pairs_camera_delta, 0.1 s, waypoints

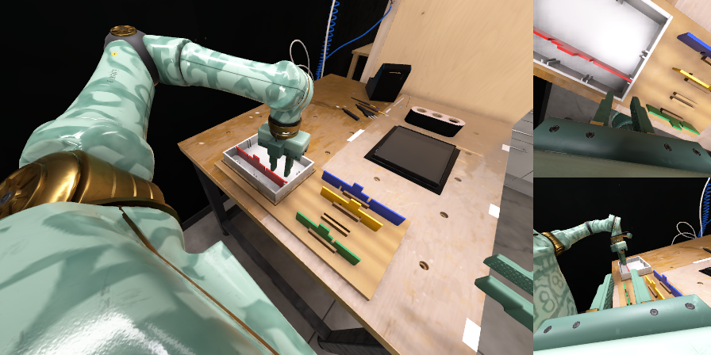R 281 120 215, -61 -59 53, 79 -45 42, 30. L 37 -23 481, 0 66 75, 86 39 -34, 30. Base. Head 46 48. Camera 468, 0 -67 -74

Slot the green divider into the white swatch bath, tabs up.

R: position x=+0 y=+0 z=+1 rotation rx=+0.3 ry=+0.5 rz=-0.5 | L: position x=+24 y=+25 z=-24 rotation rx=-0.5 ry=+17.0 rz=+19.0 | base forward=+0 left=+0 turn_left=+0.0
